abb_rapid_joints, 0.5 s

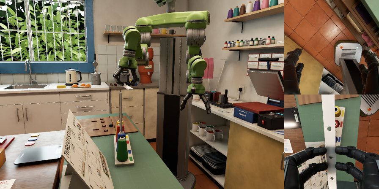R joints -22 29 60 24 118 139 13, 613 -15 347, 10 -11 -99, -68 72 -15, 15, tips 18 -16 130, 18 14 130, -18 15 130, -18 -16 130. L joints 18 -39 64 90 63 -152 135, 358 288 207, 0 0 -100, 0 -100 0, 126, tips 18 74 147, 18 -74 147, -18 -74 147, -18 74 147. Torso joints 848. Base. Camera 1414 523 484, -86 -47 -18, -48 88 1
T_ROB_R: MoveAbsJ [-22.4,28.5,59.8,23.6,118.5,139.0,12.7], vmax, fine, tool0;
T_ROB_R: g_MoveTo 14.8;
T_ROB_R: Set_thumb [18.3,-16.5,129.9];
T_ROB_R: Set_index [18.4,14.3,130.0];
T_ROB_R: Set_middle [-18.4,14.8,129.8];
T_ROB_R: Set_ring [-18.4,-15.9,130.0];
T_ROB_L: MoveAbsJ [18.1,-39.3,64.2,89.5,63.4,-152.0,135.4], vmax, fine, tool0;
T_ROB_L: g_MoveTo 126.1;
T_ROB_L: Set_thumb [18.4,74.0,146.6];
T_ROB_L: Set_index [18.4,-74.1,146.5];
T_ROB_L: Set_middle [-18.4,-74.1,146.5];
T_ROB_L: Set_ring [-18.4,74.1,146.5];
Set_torso [847.5];
Set_base [0.0,0.0,0.0];

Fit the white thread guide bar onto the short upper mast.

T_ROB_R: MoveAbsJ [-21.2,28.8,58.4,24.2,119.5,137.7,12.6], vmax, fine, tool0;
T_ROB_R: g_MoveTo 0.3;
T_ROB_R: Set_thumb [18.3,-13.6,127.9];
T_ROB_R: Set_index [18.4,9.0,127.6];
T_ROB_R: Set_middle [-18.4,8.3,126.7];
T_ROB_R: Set_ring [-18.4,-6.9,124.4];
T_ROB_L: MoveAbsJ [18.0,-39.3,64.2,89.5,63.4,-152.0,135.4], vmax, fine, tool0;
Set_base [0.0,0.1,0.0];
